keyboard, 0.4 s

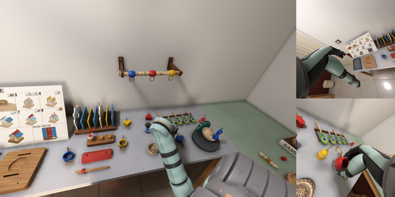R 155 515 390, 11 99 9, 71 -14 69, 36, tips 13 14 104, 18 63 105, 3 62 105. L -376 -34 34, 0 100 0, 66 0 -75, 81, tips 13 10 103, 18 -89 104, 3 -89 105. Base. Head -41 31. Camera 600, 4 58 81, 100 -7 0

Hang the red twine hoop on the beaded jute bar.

R> a28 r48 w42 i23 e6 j6 x16 index -1 2 0
